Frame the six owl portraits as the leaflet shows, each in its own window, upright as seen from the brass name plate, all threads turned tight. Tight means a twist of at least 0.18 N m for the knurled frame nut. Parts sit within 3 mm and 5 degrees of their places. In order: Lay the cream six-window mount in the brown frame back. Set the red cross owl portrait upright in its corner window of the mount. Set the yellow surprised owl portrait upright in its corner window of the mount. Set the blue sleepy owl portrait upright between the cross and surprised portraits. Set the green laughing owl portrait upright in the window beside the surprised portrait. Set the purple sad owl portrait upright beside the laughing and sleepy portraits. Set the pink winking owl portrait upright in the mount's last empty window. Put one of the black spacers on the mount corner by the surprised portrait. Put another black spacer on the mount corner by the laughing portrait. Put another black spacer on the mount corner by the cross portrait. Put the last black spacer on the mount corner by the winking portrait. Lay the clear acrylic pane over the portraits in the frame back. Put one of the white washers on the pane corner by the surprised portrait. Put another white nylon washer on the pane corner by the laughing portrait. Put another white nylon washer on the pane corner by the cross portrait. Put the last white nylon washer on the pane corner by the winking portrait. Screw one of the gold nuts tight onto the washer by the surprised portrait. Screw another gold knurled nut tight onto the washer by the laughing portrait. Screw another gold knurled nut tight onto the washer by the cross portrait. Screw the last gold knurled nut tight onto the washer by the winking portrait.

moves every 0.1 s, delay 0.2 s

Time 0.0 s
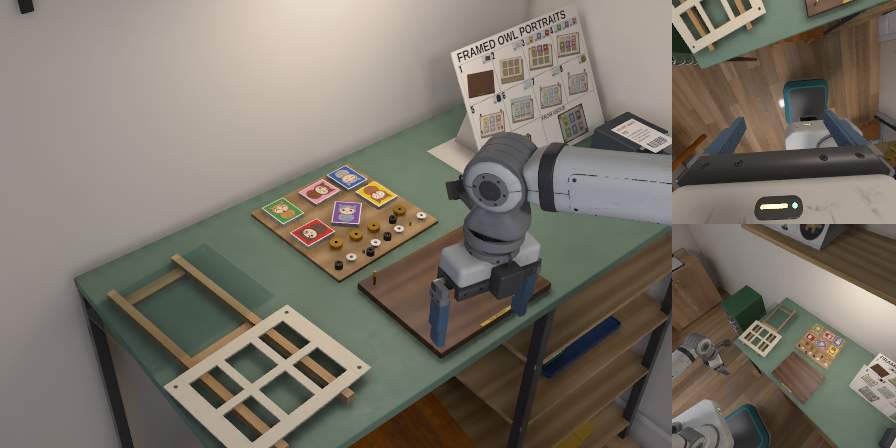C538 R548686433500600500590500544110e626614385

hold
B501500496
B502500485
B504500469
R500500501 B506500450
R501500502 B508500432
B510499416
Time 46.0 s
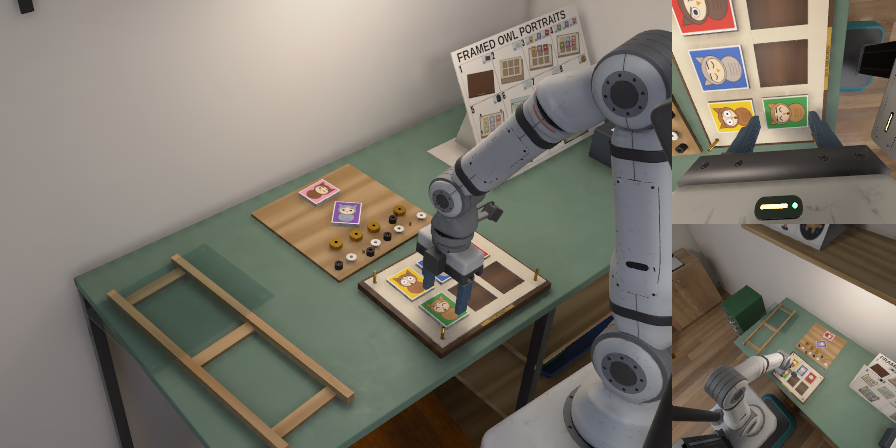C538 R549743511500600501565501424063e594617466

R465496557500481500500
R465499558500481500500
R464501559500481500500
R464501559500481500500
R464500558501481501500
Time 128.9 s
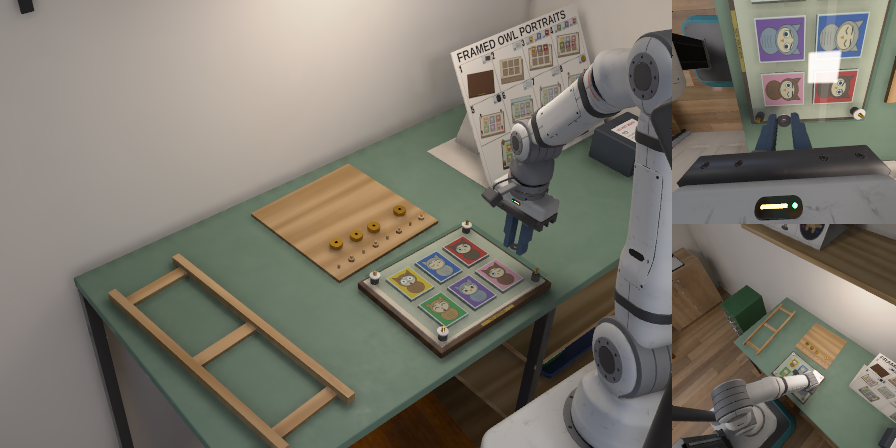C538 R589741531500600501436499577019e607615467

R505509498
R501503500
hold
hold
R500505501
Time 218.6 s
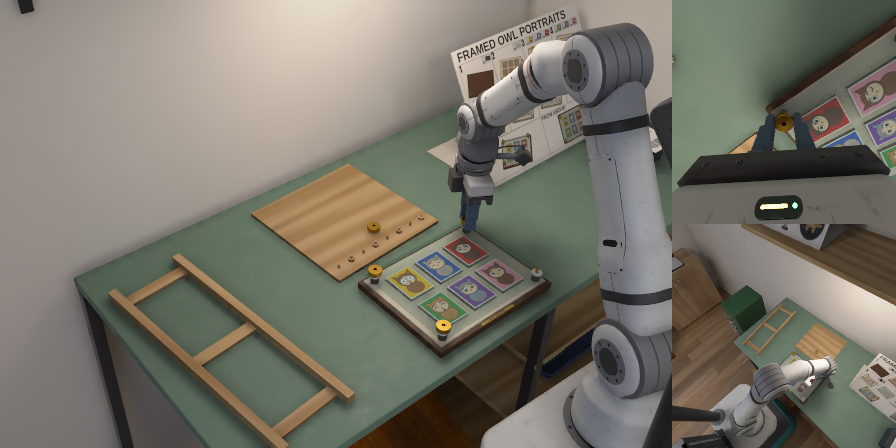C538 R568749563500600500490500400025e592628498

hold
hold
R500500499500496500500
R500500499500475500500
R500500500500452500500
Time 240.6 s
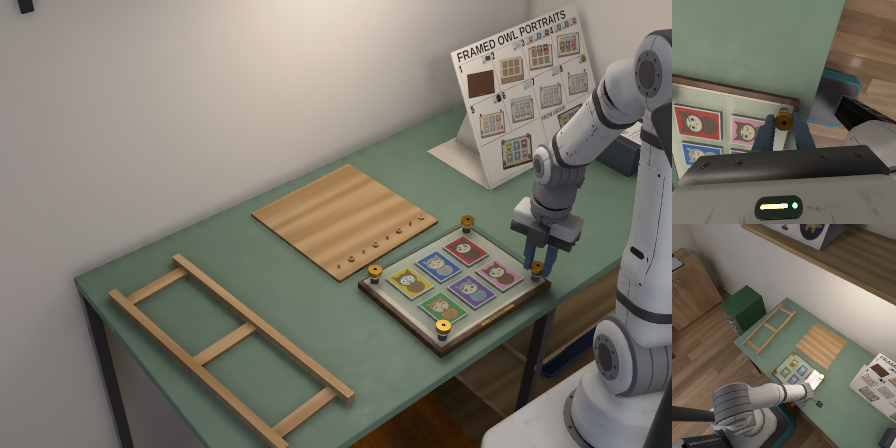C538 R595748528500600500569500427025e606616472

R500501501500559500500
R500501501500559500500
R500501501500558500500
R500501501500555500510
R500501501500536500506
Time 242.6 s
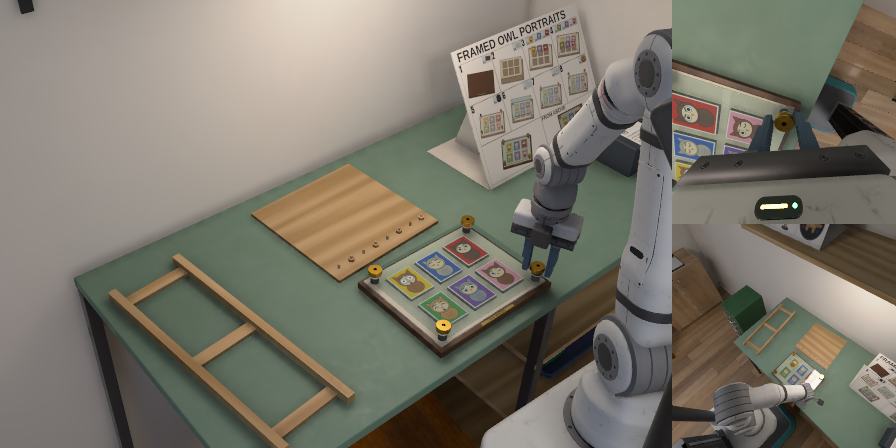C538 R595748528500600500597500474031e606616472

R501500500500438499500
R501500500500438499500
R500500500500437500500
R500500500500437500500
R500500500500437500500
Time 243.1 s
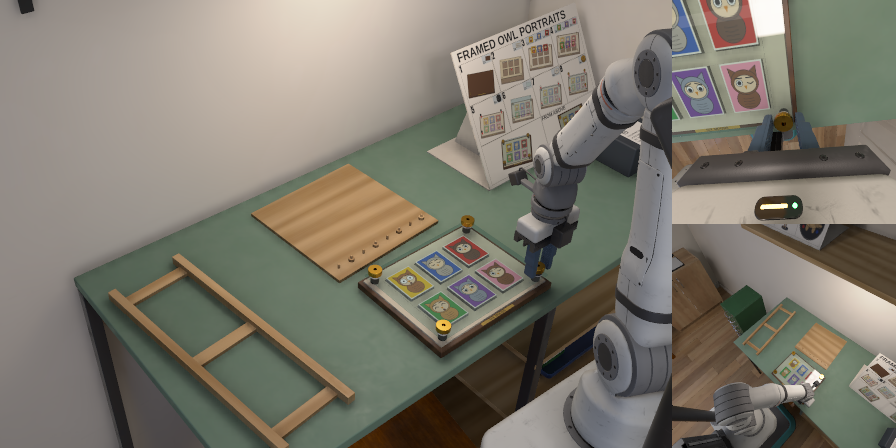C538 R595748528500600500565500576031e606617472

R500499500500438500500
R500499501500438500500
R500500500500437500500
R500500500500437500500
R500500500500438500500
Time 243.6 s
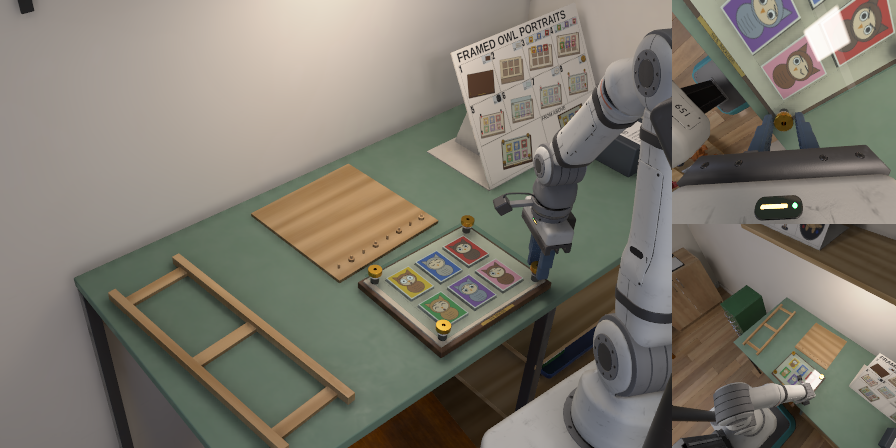C538 R595748528500600500460500592031e606617472

R500500500500438500500
R500500500500441500482
R500500500500462500500
R500500500500485501500
hold
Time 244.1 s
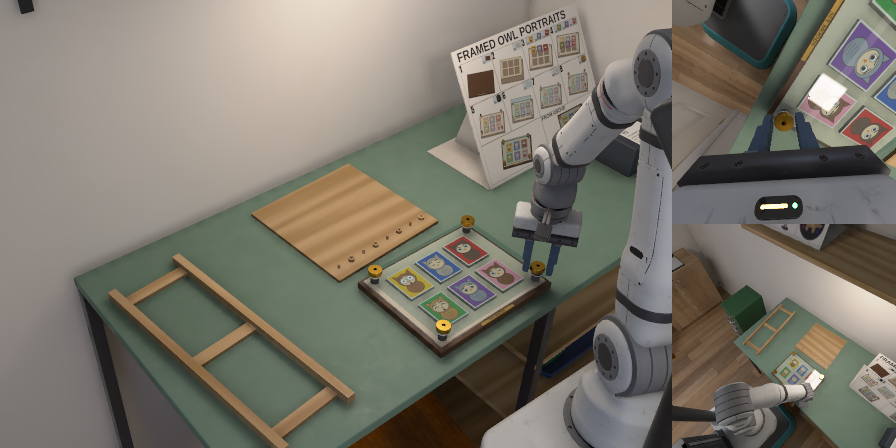C538 R595748528500600500400500509026e606617472

R500500500500504500500
R500500500500525500500
R500500500500548500500
R500500500500560500500
R500500500500562500500
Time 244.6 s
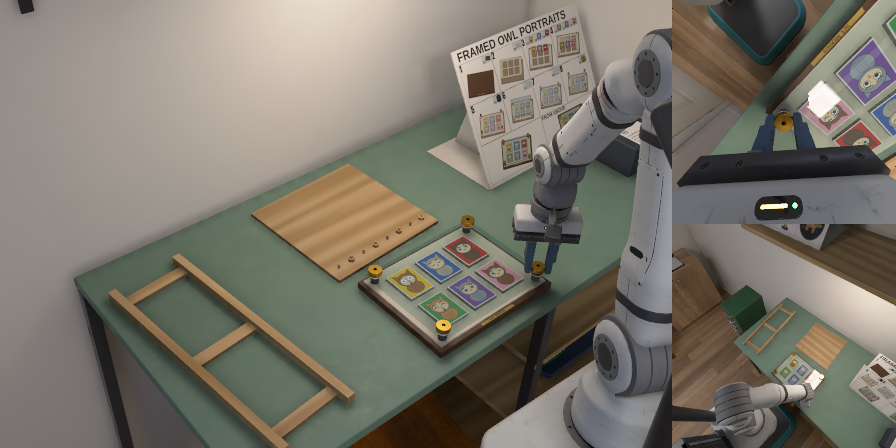C538 R595748528500600500401500517025e606617472

R500500500500563500500
R499500500500563500500
R499500500500563500500
R499500500500563500500
R499500500500563500500
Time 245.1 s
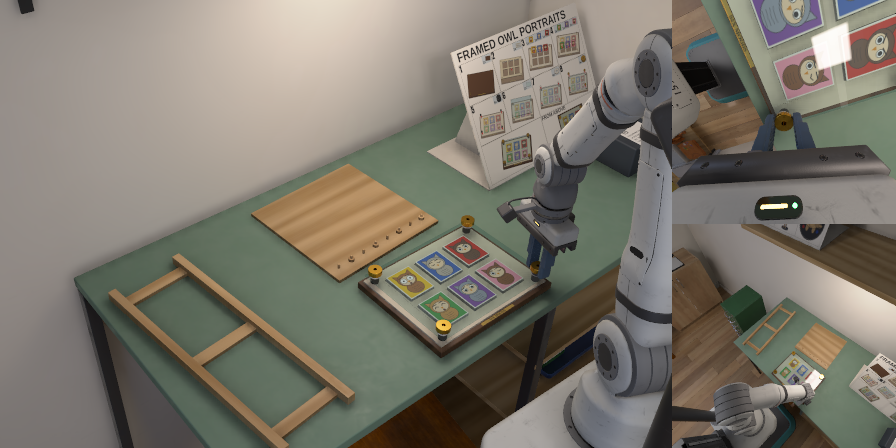C538 R595748528500600500481500598025e606617472

R499500501500562500500
R499500501500562500500
R499500501500563500500
R499500501500563500500
R500500501500563500500
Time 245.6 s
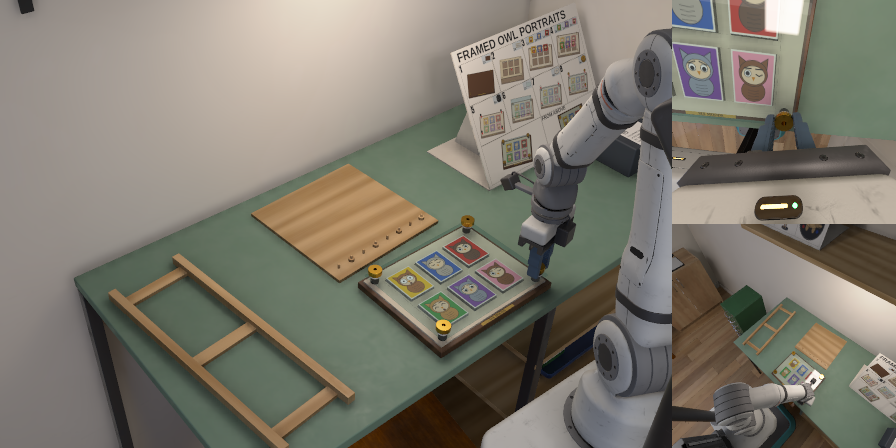C538 R595748528500600500580500560025e606616472

R500500501500562500500
R500500501500562500500
R500500501500563500500
R500500501500563500500
R500500501500563500500
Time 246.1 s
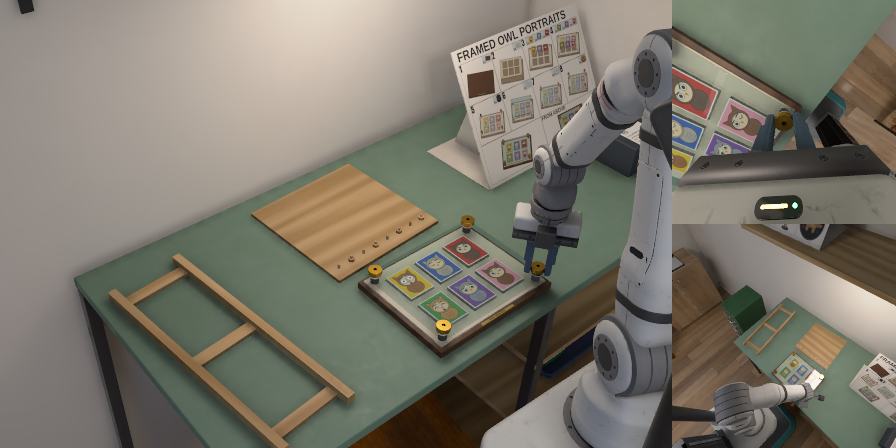C538 R595748528500600500589500454025e606617472

R501500501500563500500
R501500501500563500500
R501500501500562500500
R501500501500562500500
R501500500500559500510
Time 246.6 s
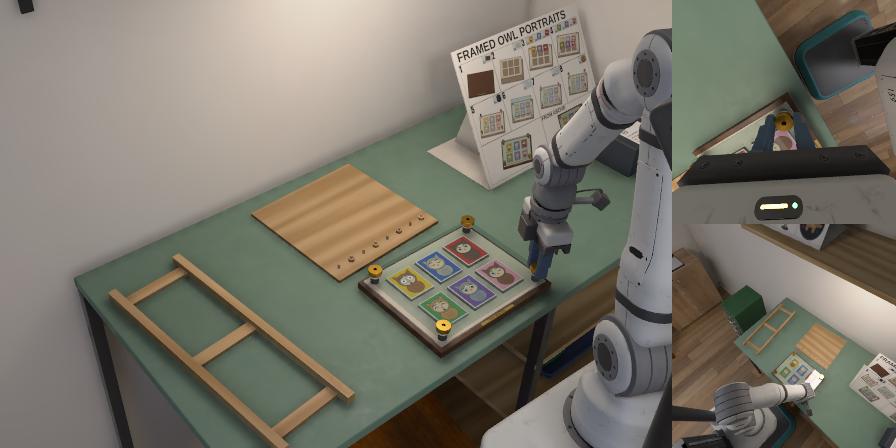C538 R595748528500600500496500400025e606617472

R501500500500538500506
R501500500500515500500
hold
hold
hold
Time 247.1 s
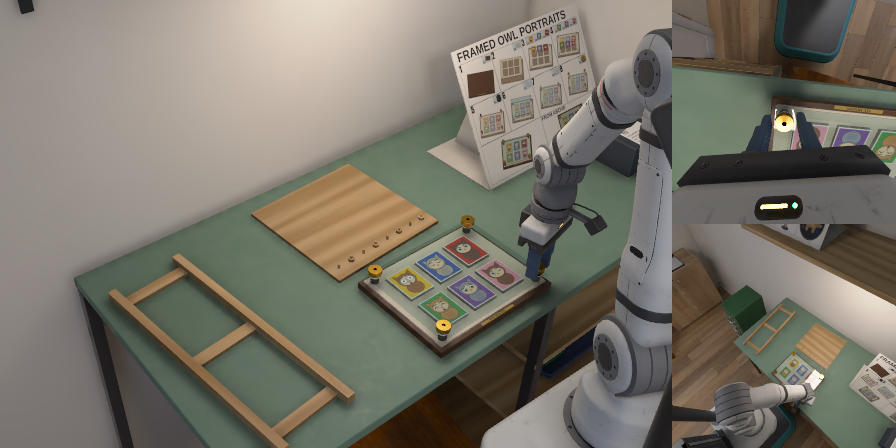C538 R595749528500600500435500424031e606617472

R500499500500475500500
R500499500500450500500
R500500500500438500500
R500500500500438500500
R500500500500437500500
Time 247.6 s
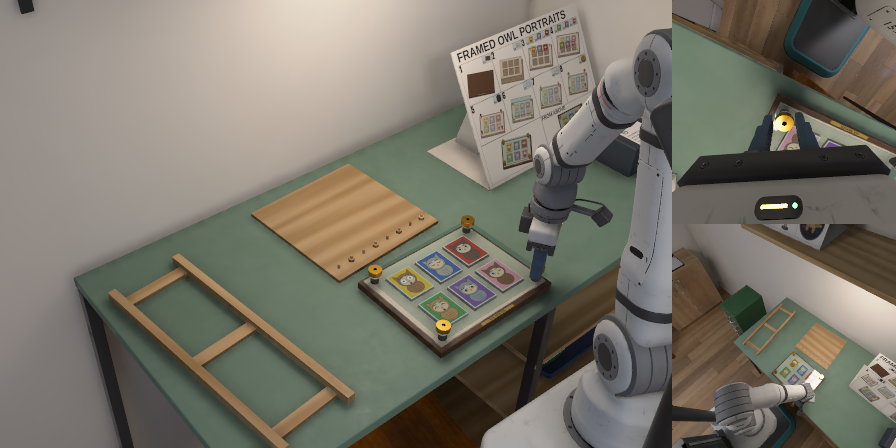C538 R595748528500600500474500403031e606617472

R500500500500437500500
R500500500500437500500
R500500500500438500500
R500500500500438500500
R500500500500437500500
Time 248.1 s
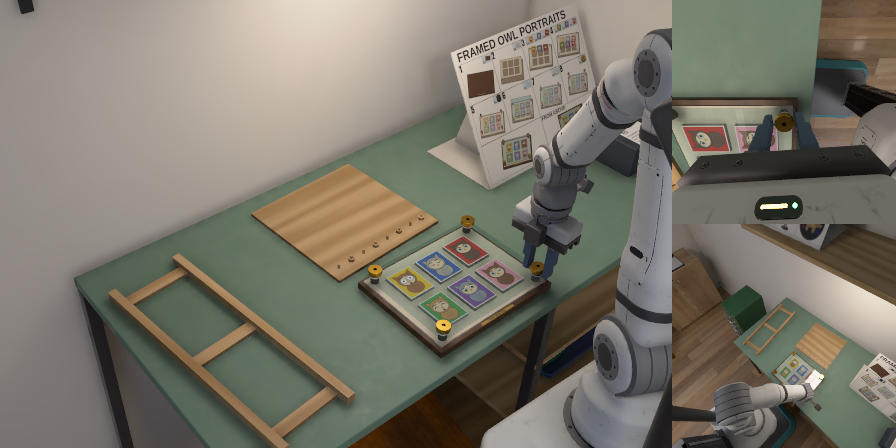C538 R595748528500600500576500435031e606617472

R500500500500437500500
R500500500500438500500
R500500500500438500500
R500499500500437500500
R500499500500437500500
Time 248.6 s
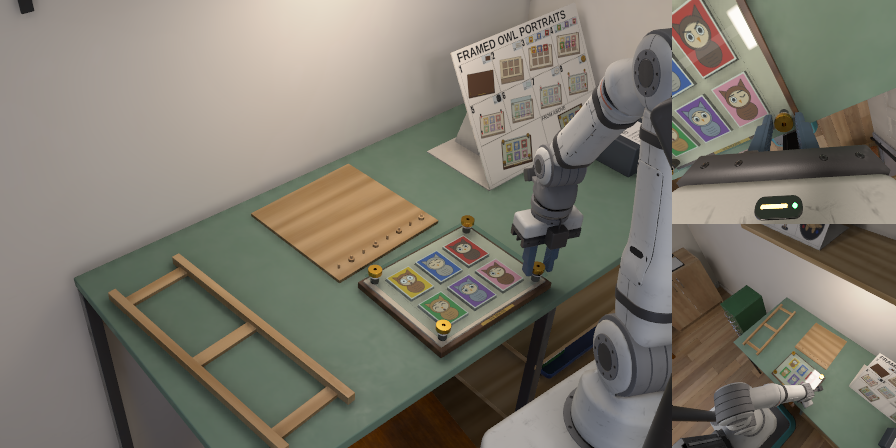C538 R595749528500600500587500550031e606617472

R500500500500437500500
R500500500501437500500
R500500500501438500500
R500500499500438499500
R500500500500437499500
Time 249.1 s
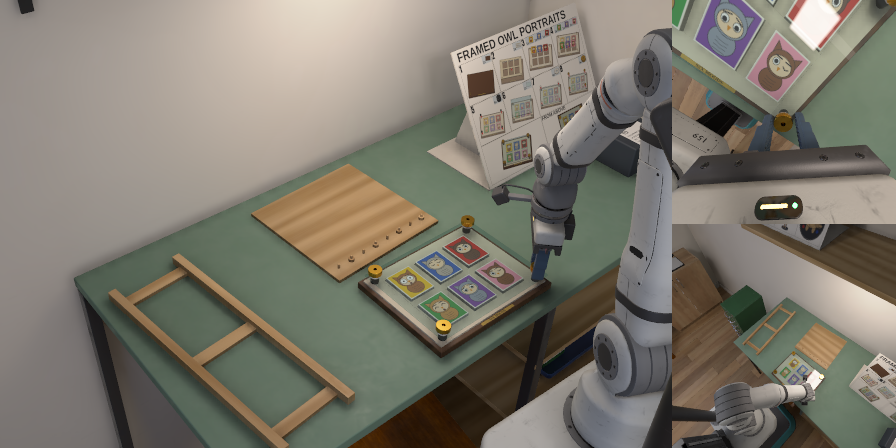C538 R595748528500600500492500600031e606616472

R500500500500437500500
R500500500500438500500
R500500500500438500500
R500500500500441500482
R500499500500462500500
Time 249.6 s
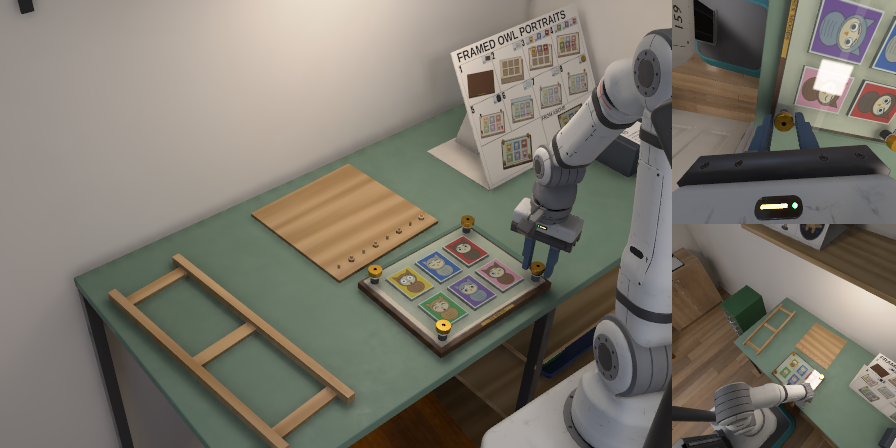C538 R595749528500600500407500537031e606617472

R500499500500485500500
hold
R500500500500504500500
R500500500500525500500
R500500500500548500500
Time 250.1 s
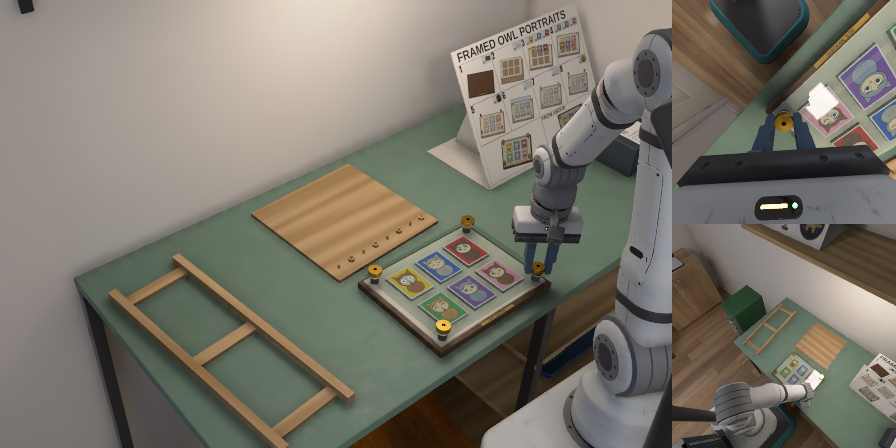C538 R595749528500600500400500504025e606617472

R500500500500560500500
R500500500500562500500
R500500500500563500500
R500500500500563500500
R500500500500563500500
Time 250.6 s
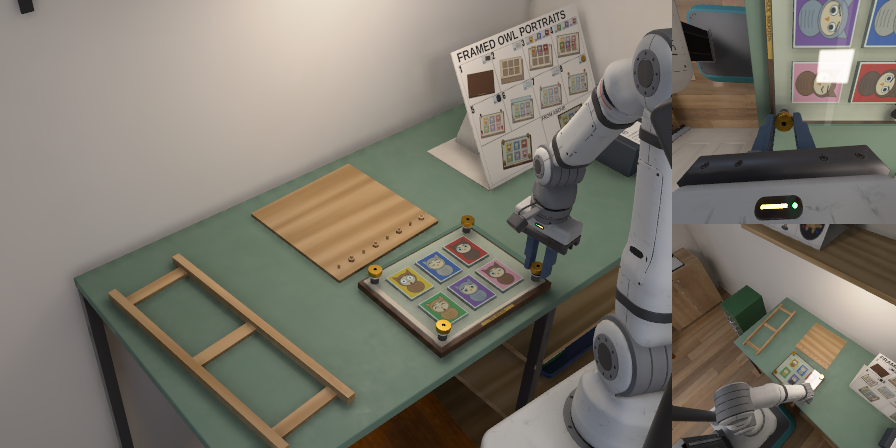C538 R595749528500600500450500586025e606617472

R500500500500563500500
R500500500500563500500
R500500501500562500500
R500500501500562500500
R500500501500563500500
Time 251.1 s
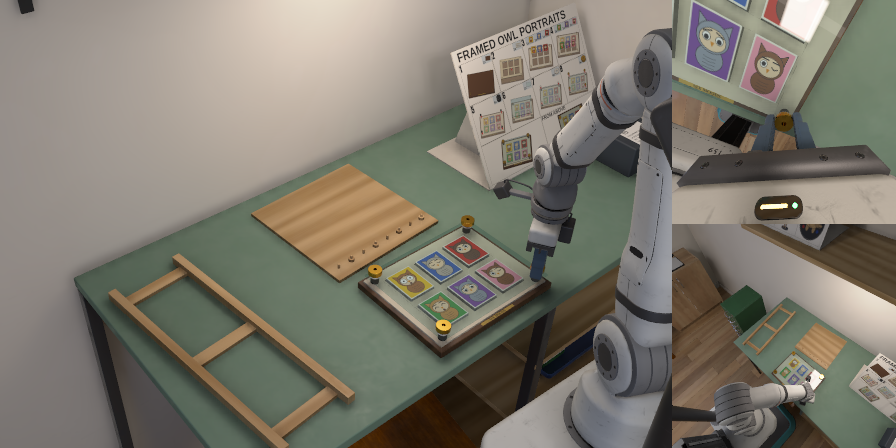C538 R595749528500600500556500583025e606617472

R500500501500563500500
R500500501500563500500
R500500501500562500500
R500500501500562500500
R500500501500563500500
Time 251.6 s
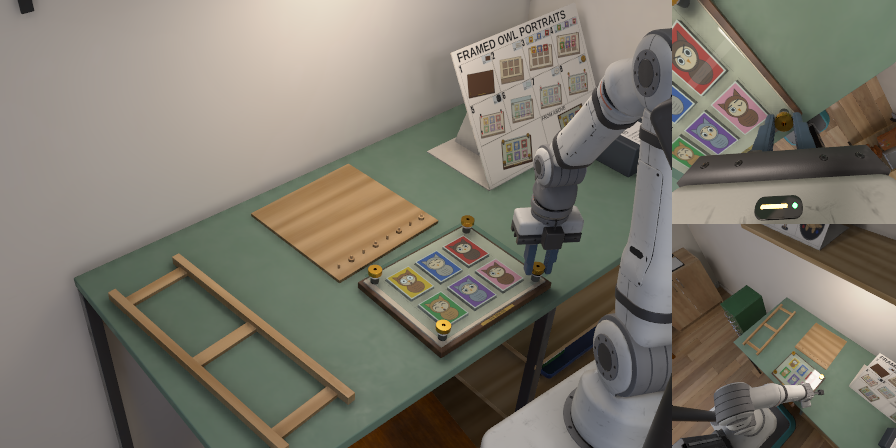C538 R595749528500600500599500485025e606617472

R500500501500563500500
R500500501500563500500
R500499501500562500500
R500499501500562500500
R500500501500563500500
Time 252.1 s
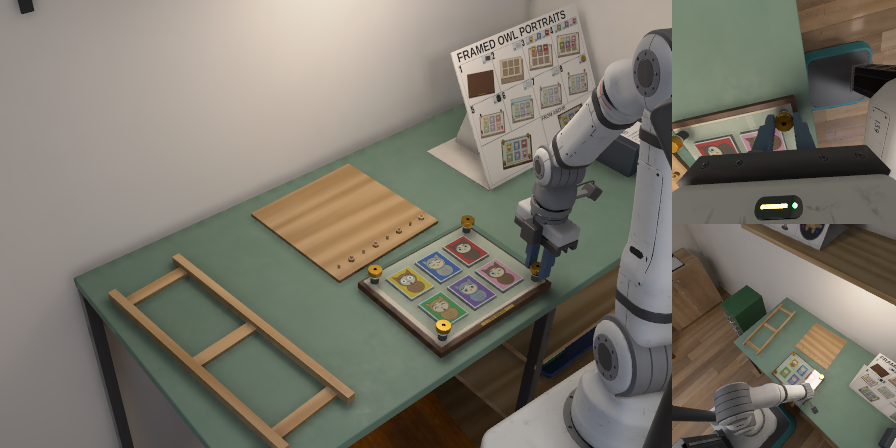C538 R595749528500600500530500405025e606617472

R500500500500563500500
R500500500500559500510
R500499500500538500506
hold
hold
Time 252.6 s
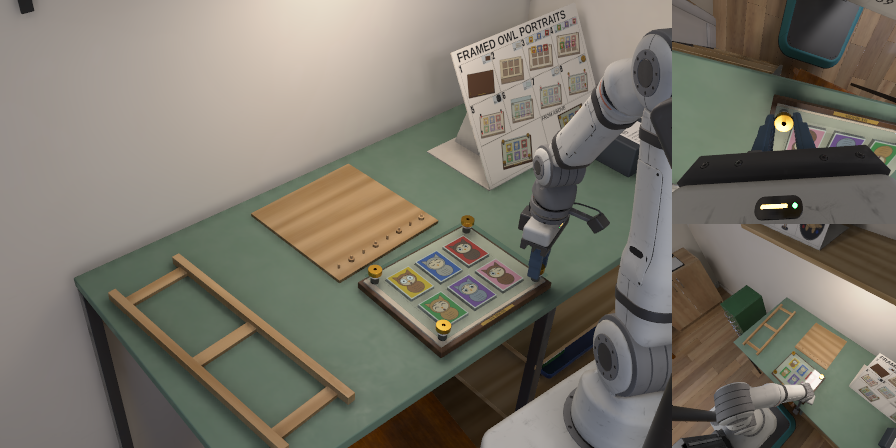C538 R595749528500600500437500423028e606617472

R500500500500496500500
R500500500500475500500
R500500500500452500500
R500500500500440500500
R500500500500438500500
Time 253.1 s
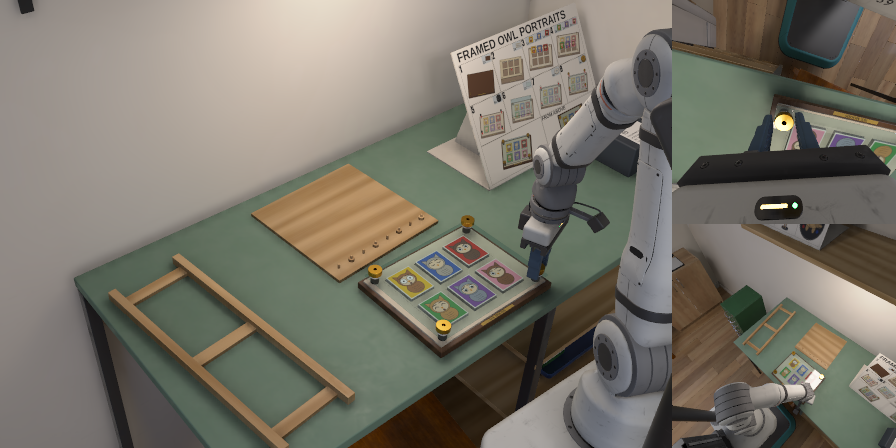C538 R595749528500600500454500411031e606617472

R501500500500438500500
R501500500500437500500
R500500500500437500500
R500500500500437500500
R500500500500438500500
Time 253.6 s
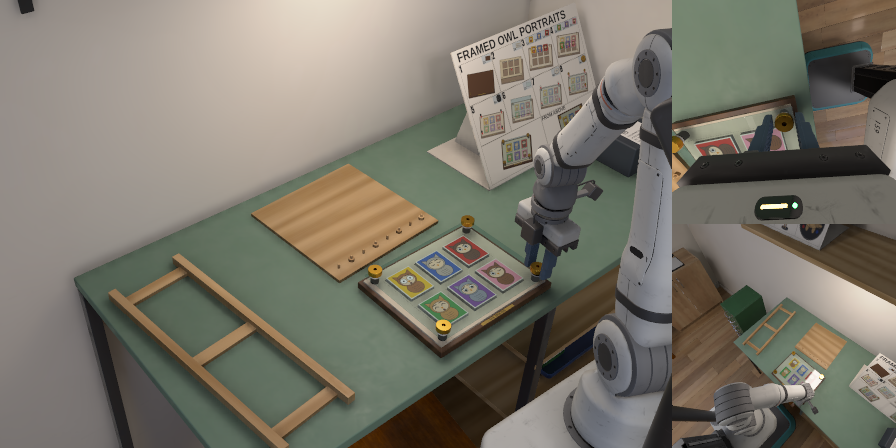C538 R595749528500600500568500427031e606617472

R500500500500438500500
R500500500500437500500
R500500500500437499500
R500500500500437499500
R500500500500438500500
